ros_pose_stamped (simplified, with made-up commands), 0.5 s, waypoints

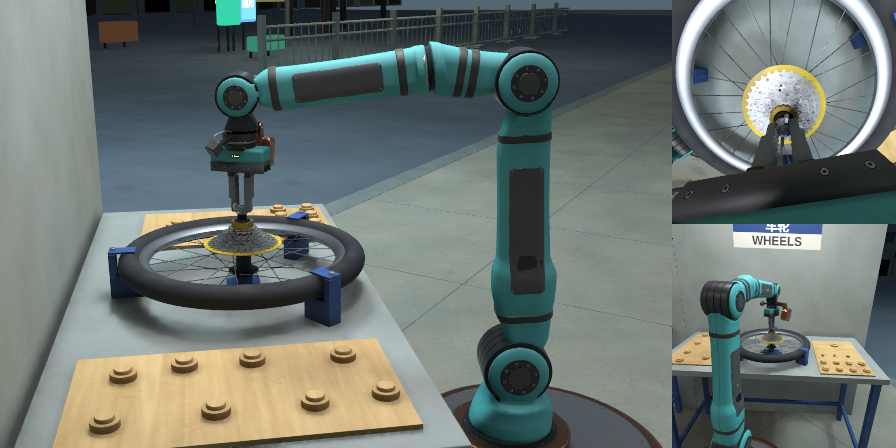R 601 -184 179, 0 0 -100, 84 -54 0, 17. Camera 884 1357 601, -29 -92 -28, -95 30 0
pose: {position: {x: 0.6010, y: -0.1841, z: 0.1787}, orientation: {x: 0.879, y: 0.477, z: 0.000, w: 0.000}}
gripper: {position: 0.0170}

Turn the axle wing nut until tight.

pose: {position: {x: 0.6004, y: -0.1836, z: 0.1786}, orientation: {x: 0.999, y: -0.055, z: -0.001, w: 0.001}}
gripper: {position: 0.0092}
